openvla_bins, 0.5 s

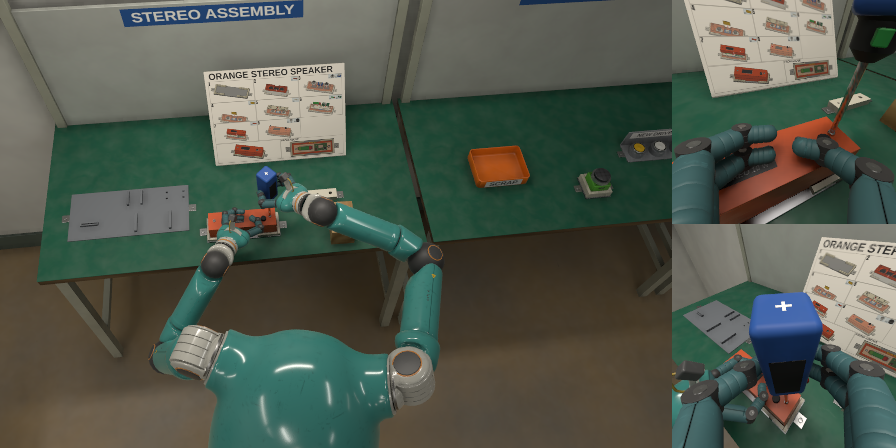R -185 -98 1656, -65 -29 70, 68 -63 37, 35, tips 0 -25 144, 12 27 146, -12 27 146. L -257 -27 1775, 25 -57 78, 95 28 -10, 14, tips 0 16 129, 12 -15 131, -12 -15 131. Base. Camera 1591, 5 -51 -86

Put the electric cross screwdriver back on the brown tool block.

129 124 121 131 117 111 41 128 128 128 128 128 128 128 128 128 128 128 128 128 128 128 31 128 128 128 128 128 128 128 128 128 128 128 128
